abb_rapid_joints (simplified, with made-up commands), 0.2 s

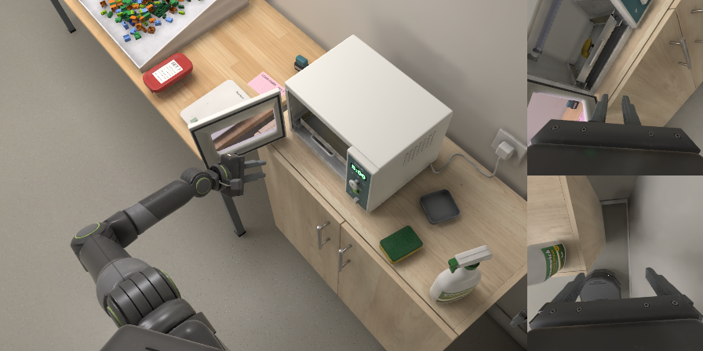R joints 49 12 68 14 -116 8, 642 -234 173, 0 0 -100, 0 -100 0, 110. L joints -13 52 89 80 -21 -91, 488 525 76, 84 -11 -53, -51 -46 -73, 25. Torso joints 779. Camera 179 -119 1297, 22 44 -87, 78 -61 -12
T_ROB_R: MoveAbsJ [49.1,11.5,67.9,13.8,-115.7,8.3], v10, fine, tool0;
T_ROB_R: g_MoveTo 110.0;
T_ROB_L: MoveAbsJ [-13.3,52.1,89.1,80.4,-20.8,-91.2], v10, fine, tool0;
T_ROB_L: g_MoveTo 24.8;
Set_torso [778.8];

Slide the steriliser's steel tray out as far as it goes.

T_ROB_L: MoveAbsJ [-4.9,44.2,87.1,60.3,-22.6,-91.1], v500, fine, tool0;
